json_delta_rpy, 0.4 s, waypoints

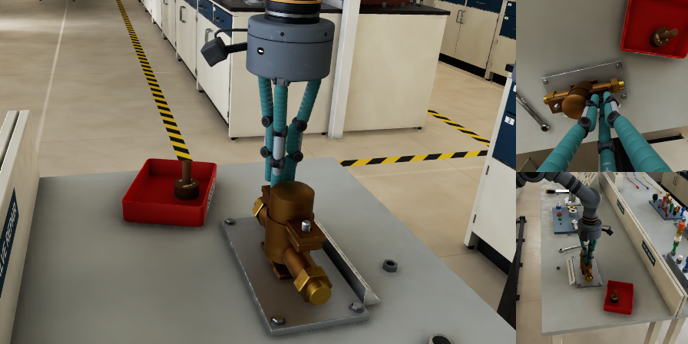R 620 74 110, 0 0 -100, 51 -86 0, 12. Camera 837 646 396, -28 -86 -42, -96 29 6

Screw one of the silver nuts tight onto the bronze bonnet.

{"arm": {"position": {"x": 0.0, "y": 0.1, "z": -0.2}, "rotation": {"roll": 0.2, "pitch": 0.4, "yaw": 49.4}}}
